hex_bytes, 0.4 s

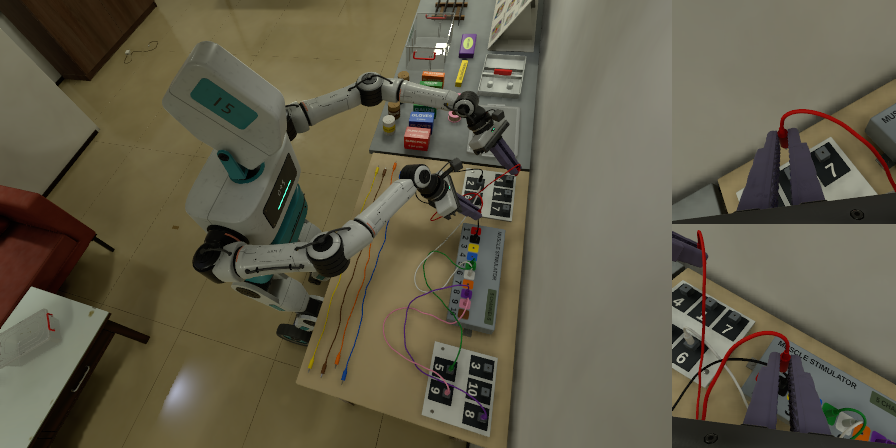R 246 948 570, 67 74 -3, 7 -10 -99, 11. L 399 974 735, 57 68 -47, -65 2 -76, 11. Base. Camera 1129, -15 85 51, 99 17 0

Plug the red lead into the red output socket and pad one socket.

677736AC07D397B9ABFF35F58069D581184F7B4FFF800800800
